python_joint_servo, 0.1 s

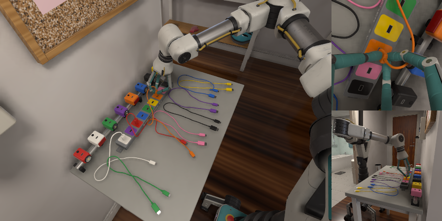R joints 110 62 -113 114 81 -65 58, 632 -302 57, 27 7 -96, 96 -7 27, 1, tips 0 -14 196, 4 1 200, -2 1 200. Torso joints 278. Base. Camera 277 201 681, 32 -53 -79, -88 -47 -4
arm.servo_j([1.914, 1.084, -1.974, 1.998, 1.406, -1.131, 1.015])
arm.gripper.move(0.001)
arm.move_thumb(0.000, -0.014, 0.196)
arm.move_index(0.004, 0.001, 0.200)
arm.move_middle(-0.002, 0.001, 0.200)
torso.move(0.278)
base.move(0.000, 0.000, 0.000)

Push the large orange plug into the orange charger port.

arm.servo_j([1.906, 1.086, -1.977, 1.999, 1.404, -1.128, 1.016])
arm.gripper.move(0.079)
arm.move_thumb(0.000, 0.023, 0.179)
arm.move_index(-0.049, -0.028, 0.160)
arm.move_middle(0.050, -0.029, 0.159)
